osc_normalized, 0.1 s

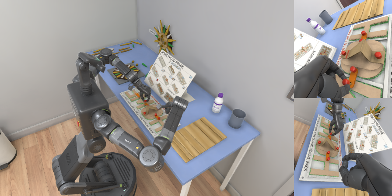R 403 -292 204, 0 0 -100, 42 91 0, 0, tips 33 78 94, 29 109 121, 5 40 64, -10 38 59, -22 38 55. L 426 42 65, 0 0 -100, -71 70 0, 4, tips 16 -33 124, 16 -59 125, 7 -45 63, -10 -43 56, -22 -41 51. Base. Camera -135 -930 1068, 38 65 -66, 86 -51 0

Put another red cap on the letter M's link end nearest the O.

[0.000, 0.000, 0.000, 0.000, 0.000, 0.000, 1.00, 0.000, 0.000, 0.000, 0.000, 0.000, 0.000, 0.000, 0.000, 0.000, 0.000, 0.000, 0.000, 0.000, 0.000, 0.000, 0.001, -0.002, -0.025, -0.004, 0.004, 0.007, 1.00, -0.004, -0.009, -0.004, 0.000, 0.000, 0.000, 0.000, 0.000, 0.000, 0.000, 0.000, 0.000, 0.000, 0.000, 0.000, 0.000, 0.000, 0.000]
